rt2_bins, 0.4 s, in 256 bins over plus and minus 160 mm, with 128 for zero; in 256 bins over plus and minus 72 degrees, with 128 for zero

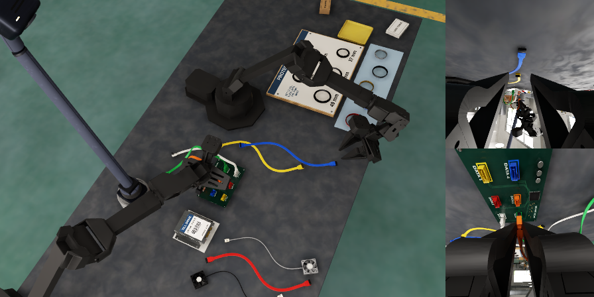R 190 183 75, -7 57 -82, -99 -13 -1, 5. L 478 454 64, -53 -45 -71, 66 -75 -1, 29. Camera 643 -286 1234, -35 40 -85, 82 57 -7

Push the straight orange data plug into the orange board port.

0 128 130 120 128 128 128 255 128 128 128 128 128 128 141
